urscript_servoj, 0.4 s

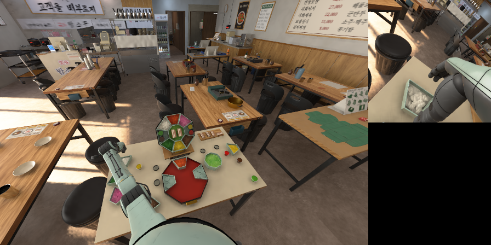R joints -44 39 59 -18 -66 29, 647 488 902, 0 0 -100, 96 29 0, 104, tips 19 -6 149, 31 118 150, 9 117 149, -13 49 79. Torso joints 694. Base. Head 1 40. Camera 115 2 1684, 77 1 -64, 2 -100 0
servoj([-0.7624, 0.6842, 1.0361, -0.3077, -1.1491, 0.5147])
rq_move(24)
set_thumb([0.019, -0.006, 0.149])
set_index([0.031, 0.118, 0.150])
set_middle([0.009, 0.117, 0.149])
set_ring([-0.013, 0.049, 0.079])
set_torso([0.694])
set_base([0.000, 0.000, 0.0000])
set_head([0.0190, 0.6978])

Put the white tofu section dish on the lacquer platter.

servoj([-0.7637, 0.6781, 0.9384, -0.3206, -1.0421, 0.5552])
rq_move(25)
set_thumb([0.019, -0.005, 0.149])
set_index([0.031, 0.117, 0.150])
set_base([0.000, 0.000, -0.0005])
set_head([0.0188, 0.7007])
